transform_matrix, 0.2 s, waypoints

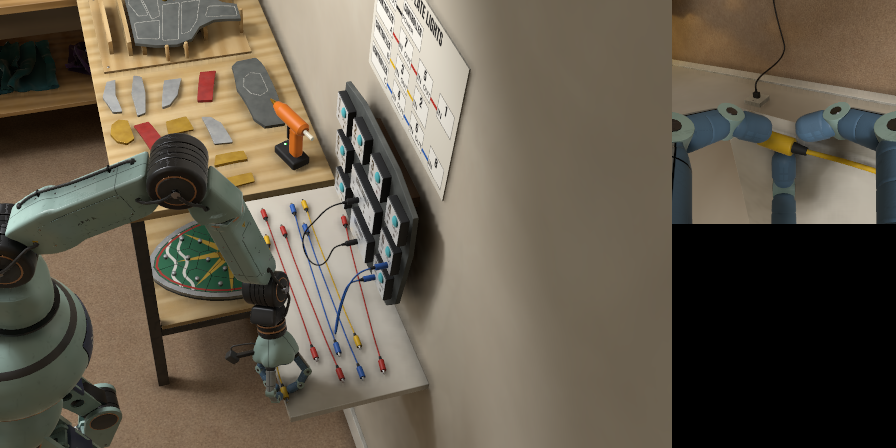R 448 -237 800, 2 -45 -89, 53 77 -37, 21, tips 0 -18 132, 16 8 132, -17 9 132. Base. Camera 168 -1186 2425, 24 63 -74, 95 -31 5
matrix: -0.851 0.525 0.020 0.448 0.463 0.766 -0.446 -0.237 -0.250 -0.370 -0.895 0.800; gripper: 0.021; thumb: 0.000 -0.018 0.132; index: 0.016 0.008 0.132; middle: -0.017 0.009 0.132
base: 0.000 0.000 0.000

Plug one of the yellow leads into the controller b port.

matrix: -0.839 0.543 0.029 0.449 0.392 0.640 -0.661 -0.239 -0.377 -0.543 -0.750 0.801; gripper: 0.022; thumb: 0.000 -0.019 0.132; index: 0.017 0.009 0.133; middle: -0.017 0.010 0.132
